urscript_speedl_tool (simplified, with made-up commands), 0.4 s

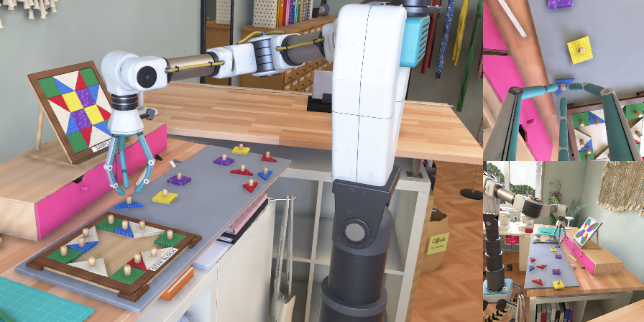R -255 513 1129, 0 100 0, 43 0 -90, 27, tips 0 -20 199, 17 10 200, -18 10 200. Base. Camera 572, 1 36 93, 100 -4 0

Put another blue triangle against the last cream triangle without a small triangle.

speedl(in_tool([-0.001, -0.002, 0.050, 0.00, 0.00, 0.00]), a=5)
rq_move(232)
set_thumb([0.000, 0.010, 0.000])
set_index([-0.012, -0.007, 0.000])
set_middle([0.013, -0.007, 0.000])
set_base([0.000, 0.000, 0.000])
